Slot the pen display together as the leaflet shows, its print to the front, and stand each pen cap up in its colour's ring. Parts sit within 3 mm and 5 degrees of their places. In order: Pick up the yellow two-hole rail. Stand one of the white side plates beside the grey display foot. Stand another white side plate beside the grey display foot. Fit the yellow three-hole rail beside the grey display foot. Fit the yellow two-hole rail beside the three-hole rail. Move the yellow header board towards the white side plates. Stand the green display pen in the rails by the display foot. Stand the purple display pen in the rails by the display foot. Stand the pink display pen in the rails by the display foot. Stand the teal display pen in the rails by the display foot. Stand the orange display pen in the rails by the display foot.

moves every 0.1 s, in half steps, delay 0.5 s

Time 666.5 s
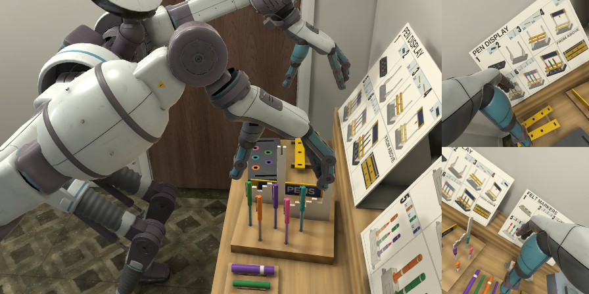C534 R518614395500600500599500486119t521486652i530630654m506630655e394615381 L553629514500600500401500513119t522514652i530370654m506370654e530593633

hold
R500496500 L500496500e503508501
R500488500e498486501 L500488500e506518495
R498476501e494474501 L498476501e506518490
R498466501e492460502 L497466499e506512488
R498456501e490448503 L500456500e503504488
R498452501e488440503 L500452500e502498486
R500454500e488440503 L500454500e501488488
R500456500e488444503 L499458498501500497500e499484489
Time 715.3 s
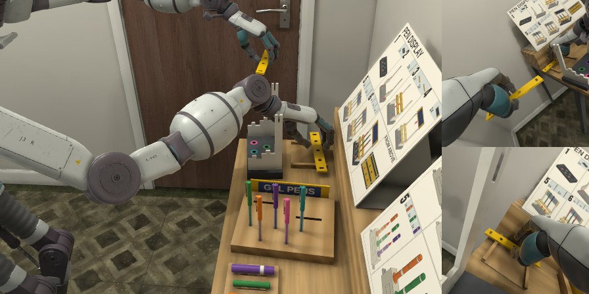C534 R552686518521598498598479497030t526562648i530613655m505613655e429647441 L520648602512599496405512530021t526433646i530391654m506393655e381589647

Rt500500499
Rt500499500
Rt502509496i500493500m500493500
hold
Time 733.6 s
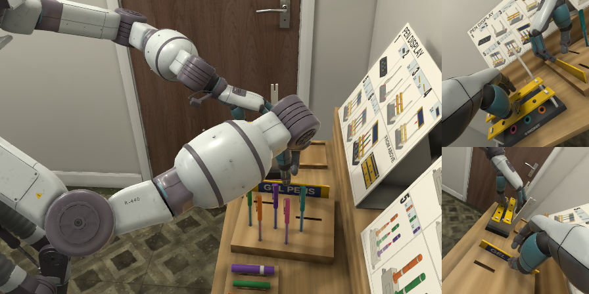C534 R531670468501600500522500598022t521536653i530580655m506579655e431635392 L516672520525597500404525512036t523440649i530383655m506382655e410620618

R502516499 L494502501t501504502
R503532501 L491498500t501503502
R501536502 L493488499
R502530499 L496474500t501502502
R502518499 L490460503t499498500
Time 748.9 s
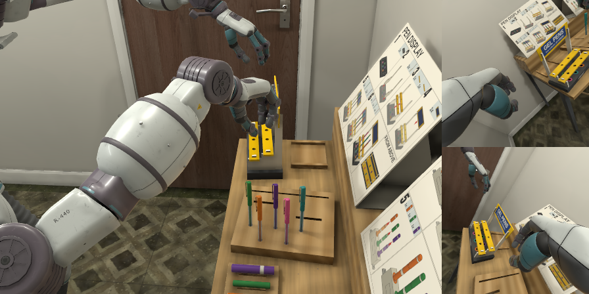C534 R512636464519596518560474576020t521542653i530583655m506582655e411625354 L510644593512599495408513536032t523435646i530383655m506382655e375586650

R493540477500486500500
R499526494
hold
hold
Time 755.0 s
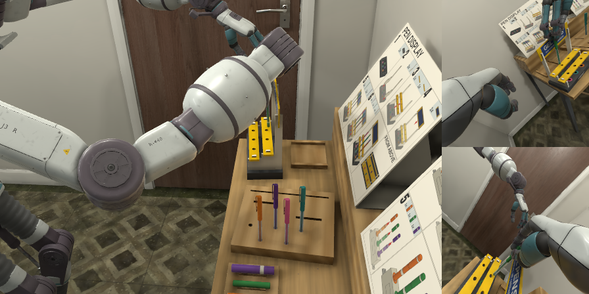C534 R522636522506594533491467594000t523557650i530575656m505574654e443620408 L510643593512599495408513536032t523435646i530383655m506382655e375586650

R500504500497500504500
R502508499495500509500
R502508499
R502506499
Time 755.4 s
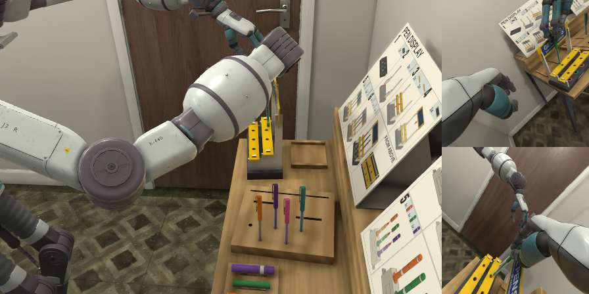C534 R522636522506594533491467594000t523557650i530575656m505574654e443620408 L510644593512599495408513536032t523435646i530383655m506382655e375586650

hold
hold
hold
hold
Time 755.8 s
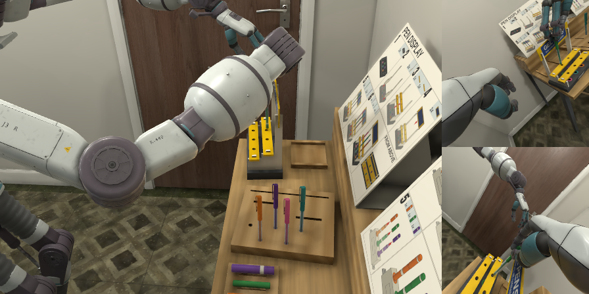C534 R522637521502595531492469595000t523557650i530575656m505574654e444619409 L510644594512599495408513536032t523435646i530383655m506382655e375586650

hold
hold
hold
R499504498500498500500
R499510498
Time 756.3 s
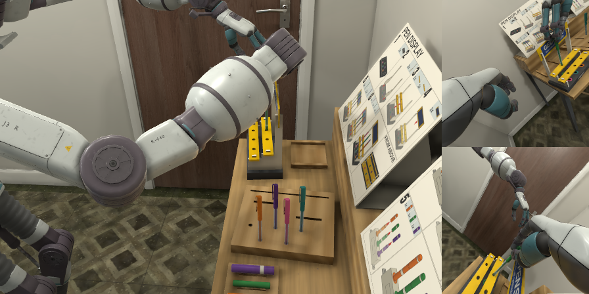C534 R522638521502595531492469595000t523557650i530575656m505574654e444620409 L510644594512599495408513536032t523435646i530383655m506382655e375586650

R500512500
R501508502
R501504502
hold
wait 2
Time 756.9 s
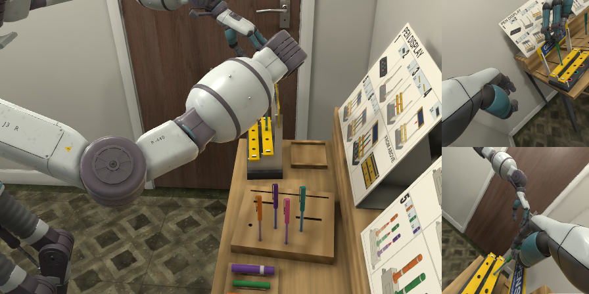C534 R522639521502595531492469595000t523557650i530575656m505574654e444620410 L510644594512599495408513536032t523435646i530383655m506382655e375586650

hold
R500520500
R500540500498500501500
R501552502
R501550502
R500544500
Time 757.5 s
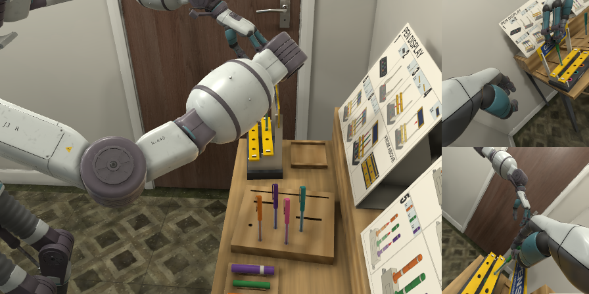C534 R522640521502595531492469595000t523557650i530575656m505574654e444620410 L510644594512599495408513536032t523435646i530383655m506382655e375586650

R500532500e495510498
R500524500
R500522500
R500516500
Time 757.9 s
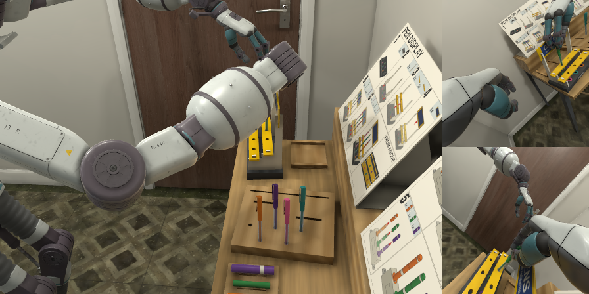C534 R522649521502595530492470595000t523557650i530575656m505574654e442625411 L510644594512599495408513536032t523435646i530383655m506382655e375586650

hold
R500500500
hold
hold
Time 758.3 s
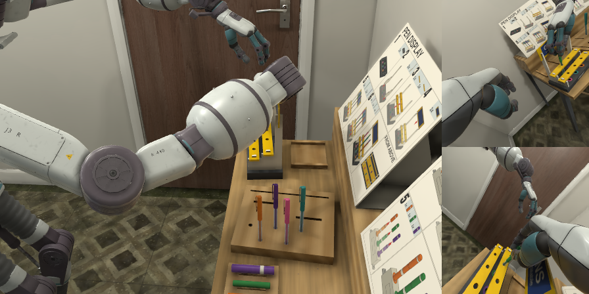C534 R522656521502595530492470595000t523557650i530575656m505574654e441627411 L510644593512599495408513536032t523435646i530383655m506382655e375586650

Rt499494501i500503500m500503500
hold
Rt500493502m501503500
Rt499492502i500503500m501503500
Rt498492502
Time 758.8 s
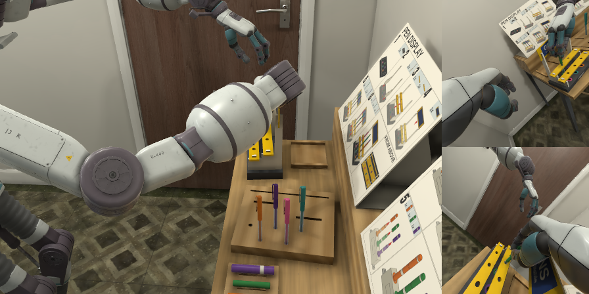C534 R522657521502595530492470595000t523557649i530575656m505574654e441627411 L510644594512599495408513536032t523435646i530383655m506382655e375586650

Rt498492502i500503500m500503500
Ri500503500m500503500
Rm500503500
Rt499499500i500502500
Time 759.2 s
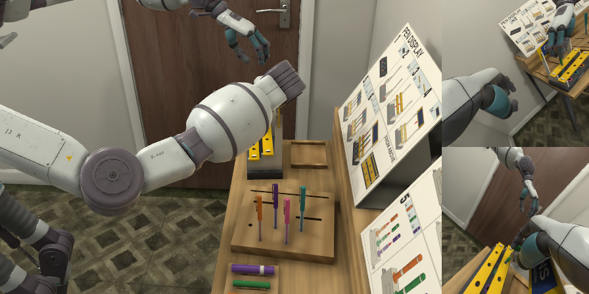C534 R522657521502595530492470595010t522548652i530579656m506578654e441627411 L510644594512599495408513536032t523435646i530383655m506382655e375586650

hold
hold
Ri500500499
R500496500
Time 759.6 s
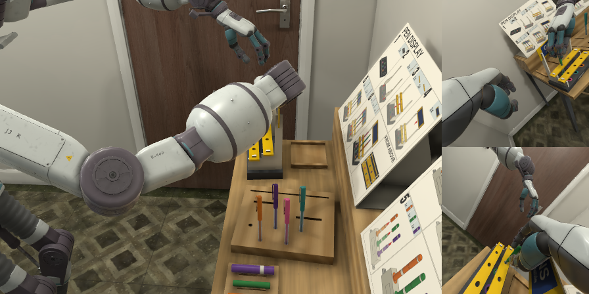C534 R522657521502595530492470595020t521542653i530583656m506582654e441627411 L510644594512599495408513536032t523435646i530383655m506382655e375586650

R500478500i500499499
R500456500
R499438498
R498430492500502500500
R500424471500504500500e509466467
R499428447500504500500
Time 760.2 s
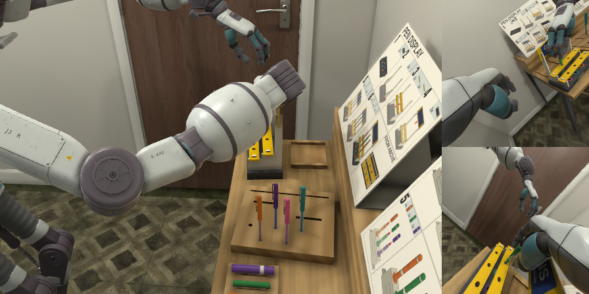C534 R522655521502595530492470595020t520542653i530583654m506582654e441627411 L510644594512599495408513536032t523435646i530383655m506382655e375586650

R496454422500506500500
R494486405500510500500
R497506397502510499500
R497514397502508499500e462514421
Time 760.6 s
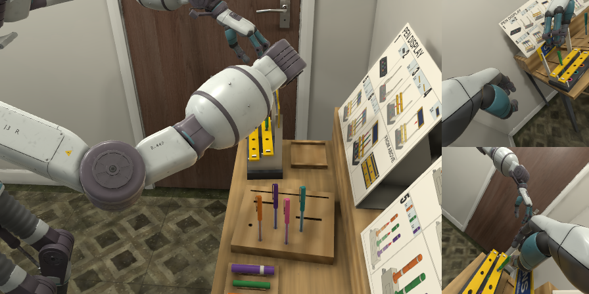C534 R522638517503595530494470595020t520542653i530582654m506582654e443621407 L510644594512599495408513536032t523435646i530383655m506382655e375586650

R495518398502508499500e460510422
R495516398500510500500
R495516398500510500500
R495516398500510500500
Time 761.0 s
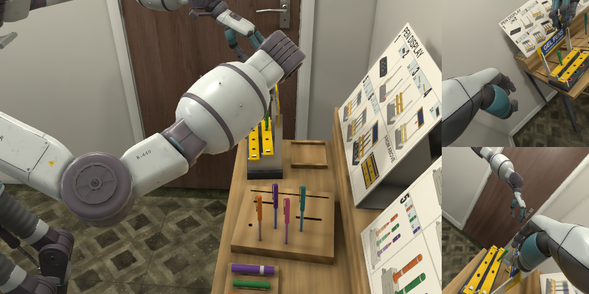C534 R521634499506595530499470595020t520542653i530582654m506582654e438621392 L510644593512599495408513536032t523435646i530383655m506382655e375586650

R496518400500510500500
R496518400500510500500e454500440
R496518400502508499500e454498440
R495516398501508497500
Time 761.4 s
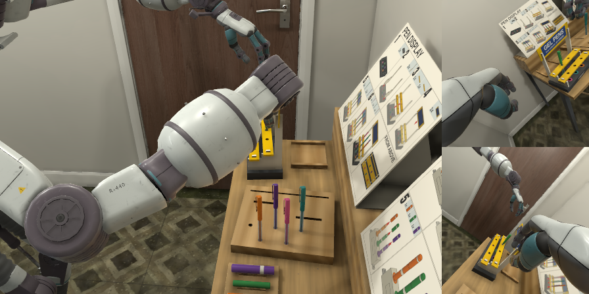C534 R521638477509595530506469595020t520542653i530582654m506582654e429623375 L510643594512599495408513536032t523435646i530383655m506382655e375586650

R495518402500510500500
R498516412500508500500
R499522438500506500500
R500526467
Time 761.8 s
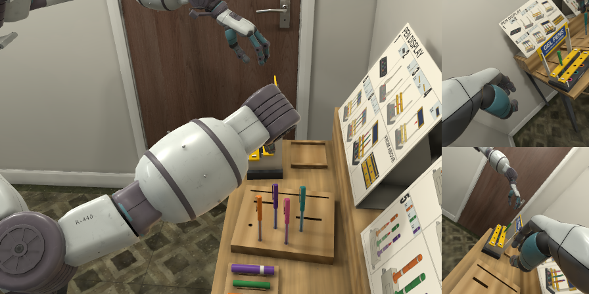C534 R520641455512594530512468594020t520542653i530582654m506582654e419624362 L510643594512599495408513536032t523435646i530383655m506382655e375586650

R501516488
R501506497
hold
hold
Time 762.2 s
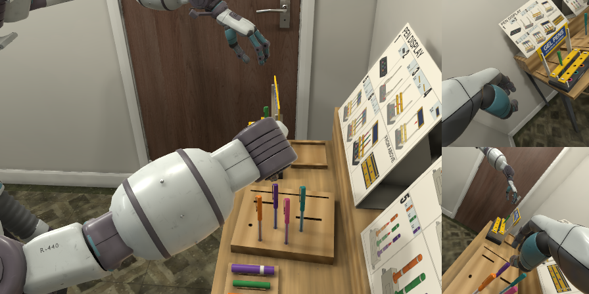C534 R520646436515594530518467593020t520542653i530582654m506582654e410625353 L510643593512599495408513536032t523435646i530383655m506382655e375586650

hold
hold
R500502500
hold
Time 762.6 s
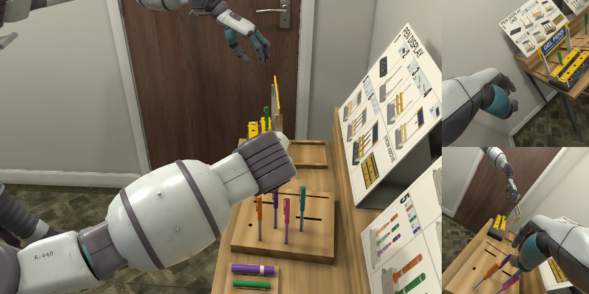C534 R520648434515594530518468593020t520542653i530582654m506582654e409626353 L510644594512599495408513536032t523435646i530383655m506382655e375586650

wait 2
R500510500500494500500
R503524501500488500500
R503534501
R501536502500496500500
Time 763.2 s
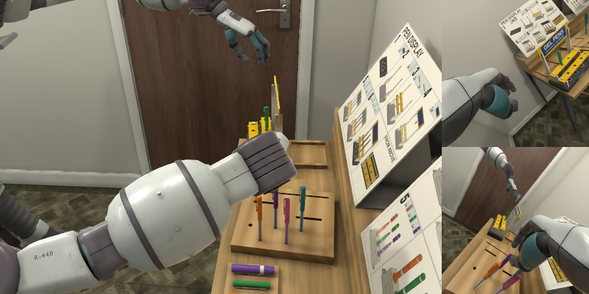C534 R520648434515594530518468593020t520542653i530582654m506582654e409626353 L510644594512599495408513536032t523435646i530383655m506382655e375586650

R499534498e496506502
R499526498
R500514500
hold
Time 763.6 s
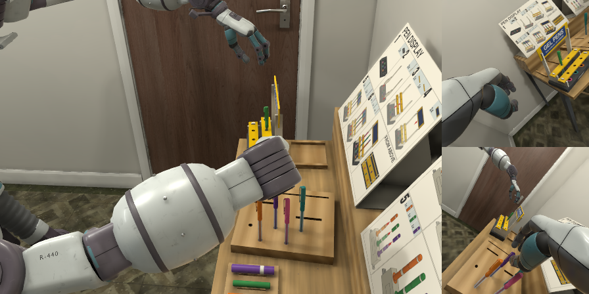C534 R520652435513594531513468594020t520542653i530582654m506582654e411627355 L510644594512599495408513536032t523435646i530383655m506382655e375586650

hold
hold
Rt500505499i500497500m500497500
Rt502510497
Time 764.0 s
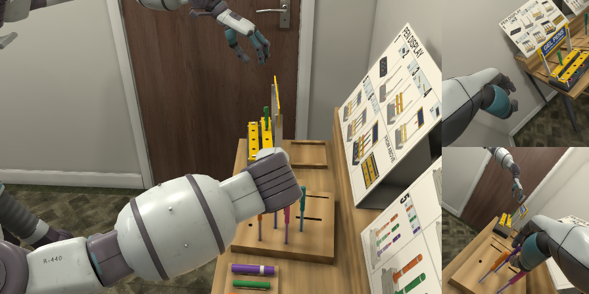C534 R520658434513594531512468594020t520542653i530582654m506582654e410629356 L510644593512599495408513536032t523435646i530383655m506382655e375586650

Rt502510497
Rt502509497i500497500m500497500
Rt501507498
Rt501506498i500497500m500497500
Rt501505499i500497500m500497500
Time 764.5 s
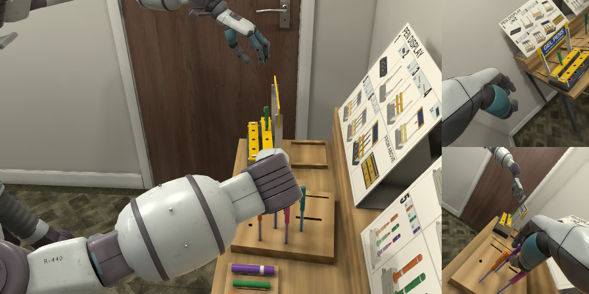C534 R520658435513594531512468594016t520544653i530581654m506581654e410629356 L510644594512599495408513536032t523435646i530383655m506382655e375586650

Rt501505499
Ri500497500m500497500
Rt500505499m501497500
Rt500505499i499497500m501496500
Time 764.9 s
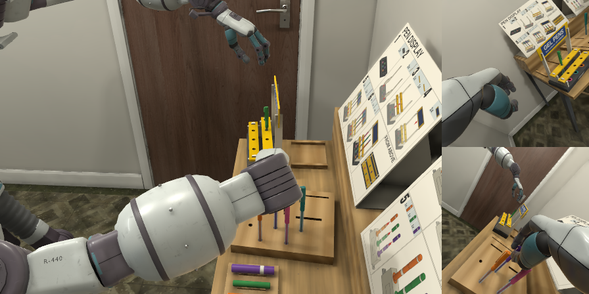C534 R520658435513594531512468594002t522556649i530577654m506578655e410629356 L510644594512599495408513536032t523435646i530383655m506382655e375586650

Rt500506498m501495498
R500498500t501508497i499495499
R500484500
R500464500
R500448500
R500440504
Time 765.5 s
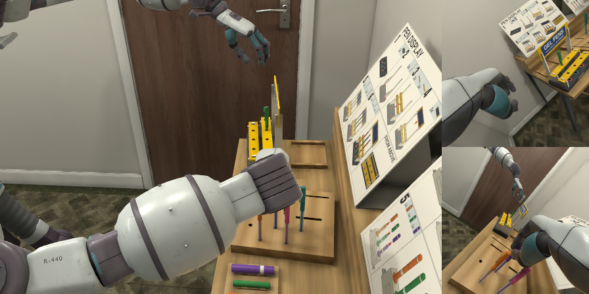C534 R520658435513594531512468594000t523558650i530577656m506576656e410629356 L510644594512599495408513536032t523435646i530383655m506382655e375586650

R500424518
R500412533501498502500e527466505
R501412553500494500500e538464515
R502422570500492500500e545472529
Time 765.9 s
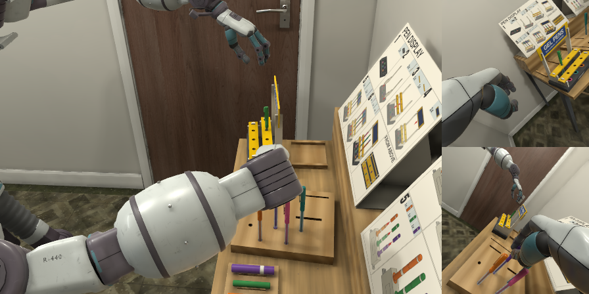C534 R520653435513594531512468594000t523558650i529576656m506576656e411626355 L510644593512599495408513536032t523435646i530383655m506382655e375586650

R504436587501492502500e549480541
R504444596500492500500e549480547
R502450597500492500500e549482552
R502450597502492499500e548482554
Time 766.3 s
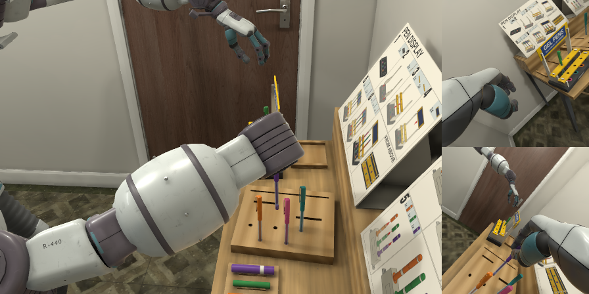C534 R520636440512594531512468594000t523558650i529576656m506576655e417620356 L510643593512599495408513536032t523435646i530383655m506382655e375586650

R502452597502492499500
R504450596500492500500
R505450598500490500500
R505450598501490497500
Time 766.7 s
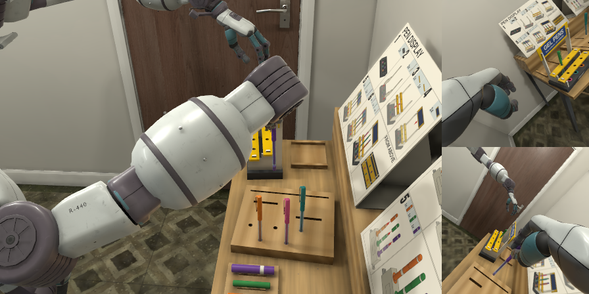C534 R520622459510594531506468595000t523558650i529576656m506576655e427615366 L510644594512599495408513536032t523435646i530383655m506382655e375586650

R503456598501492497500e541468567
R501466595500492500500e537470564
R502498583500494500500e526490559
R503534567502496499500e512514548
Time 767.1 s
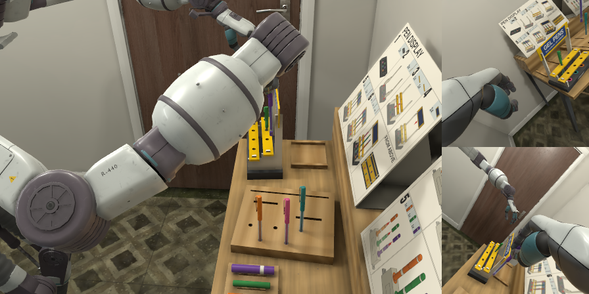C534 R521611480508594532500468595000t523558650i529576656m506576655e438610381 L510644593512599495408513536032t523435646i530383655m506382655e375586650

R504556540502496499500e500526527
R502572517
R501576502
R499570498
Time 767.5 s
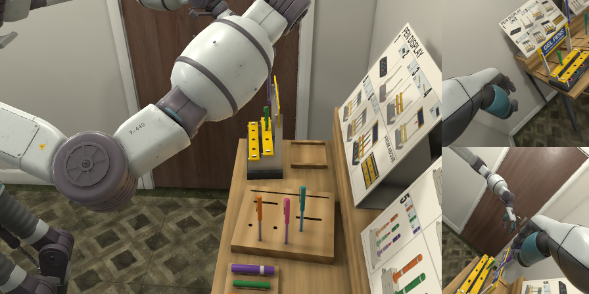C534 R521603501506594533493468594000t523558650i529576656m506576655e446605395 L510644594512599495408513536032t523435646i530383655m506382655e375586650

R499572498
R500572500
R502560499499500498500
R502548499e491516495
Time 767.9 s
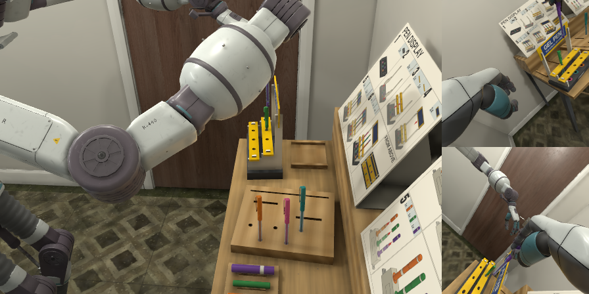C534 R522618509505594533491467594000t523558650i529576656m506576655e445612399 L510644593512599495408513536032t523435646i530383655m506382655e375586650

R500526500
hold
hold
hold
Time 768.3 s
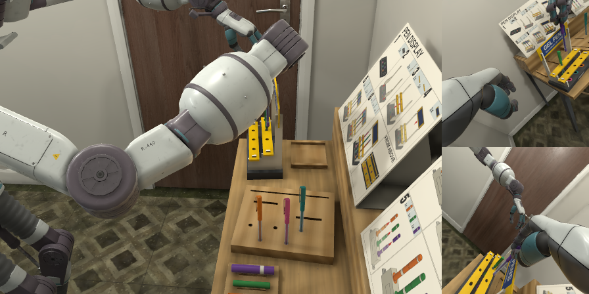C534 R521632509505594533491467594000t523558650i529576656m506576655e441620399 L510644594512599495408513536032t523435646i530383655m506382655e375586650

hold
hold
hold
R502504499500500504500
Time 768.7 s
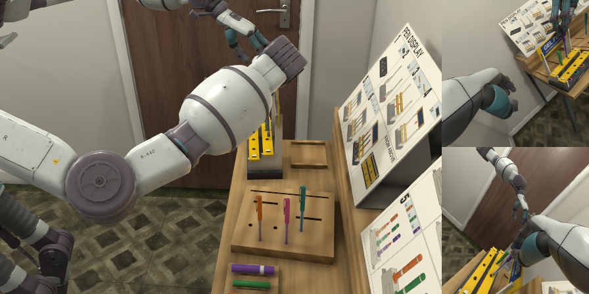C534 R521636509506594533491468594000t523558650i529576656m506576655e441621399 L510643593512599495408513536032t523435646i530383655m506382655e375586650

R501508497499500507500
R502508499
R500506500
hold
hold
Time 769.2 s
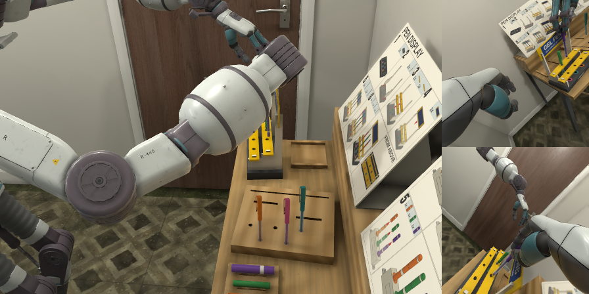C534 R522637509505594533491468594000t523558650i529576656m506576655e441621399 L510644593512599495408513536032t523435646i530383655m506382655e375586650

hold
hold
hold
hold
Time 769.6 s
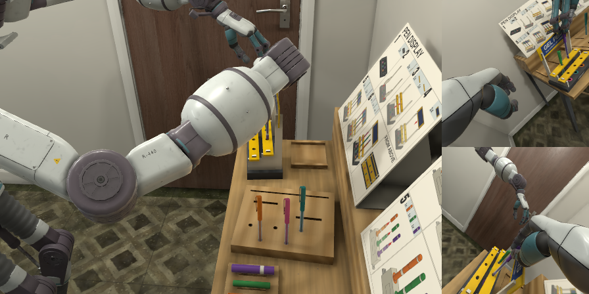C534 R522638509503595532492468594000t523558650i529576656m506576655e441621400 L510644594512599495408513536032t523435646i530383655m506382655e375586650

hold
R501504502
R501510502500502500500
R500512500
R499508498500500500500
R500504500
hold
R500500500
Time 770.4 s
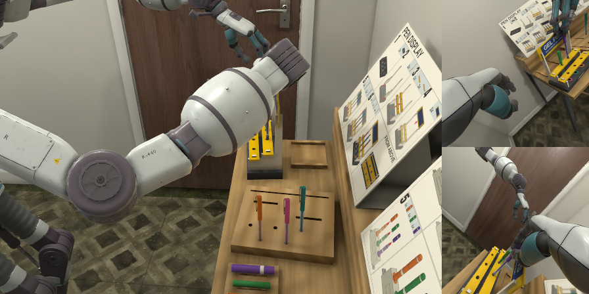C534 R522639509503595532492468594000t523558650i529576656m506576655e441621400 L510644594512599495408513536032t523435646i530383655m506382655e375586650

hold
hold
R500518500
R500538500
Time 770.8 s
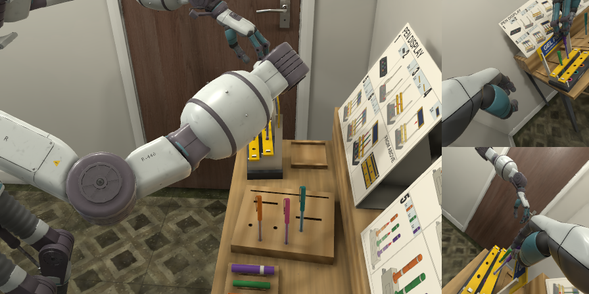C534 R522640509503595532492468594000t523558650i529576656m506576655e441622400 L510644594512599495408513536032t523435646i530383655m506382655e375586650

R500552500
R500552500
R500544500
R500532500
R500526500
